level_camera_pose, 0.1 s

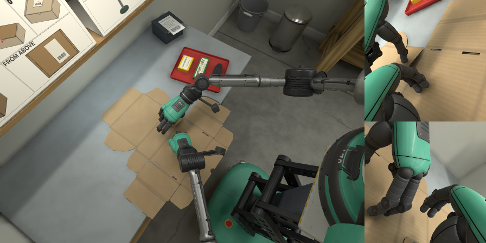R -20 772 350, -31 95 -9, -65 -27 -71, 50, tips 16 15 124, 24 80 125, 6 80 125, -10 40 66, -21 39 60. L 42 797 263, 0 100 -1, 26 -1 -97, 58, tips 15 -13 125, 23 -87 125, 6 -86 125, -10 -41 60, -22 -40 55. Base. Camera 814, 4 90 43, 100 -5 0
R495693337469595491435473429050t500500500i500500500m500500500r500500500l500500500 L511699316500600499526499403058t500500500i500500500m500500500r500500500l500500500 B500500500

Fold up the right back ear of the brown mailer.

R497687342470595488433470432050m500499500 L511701315500600498526498403067t500506500i500498500m500499500r500500501l500500501
